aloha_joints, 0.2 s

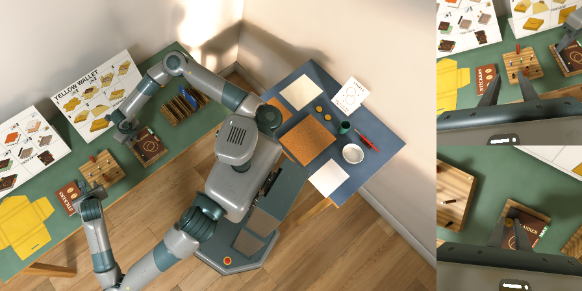R joints 98 4 -121 84 -77 61 75, 615 39 51, 0 0 -100, -2 -100 0, 24. L joints 24 54 -9 130 -119 86 17, 579 337 186, 58 -27 -77, -42 -91 0, 44. Torso joints 688. Base. Camera -71 398 1628, 19 -34 -92, -84 -54 3
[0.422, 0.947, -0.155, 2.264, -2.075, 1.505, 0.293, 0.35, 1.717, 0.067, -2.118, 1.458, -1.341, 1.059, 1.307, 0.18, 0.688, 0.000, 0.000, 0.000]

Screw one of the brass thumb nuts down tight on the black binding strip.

[0.419, 0.947, -0.155, 2.264, -2.076, 1.503, 0.293, 0.35, 1.754, 0.043, -2.181, 1.461, -1.283, 1.005, 1.896, 0.00, 0.689, 0.000, 0.000, 0.000]
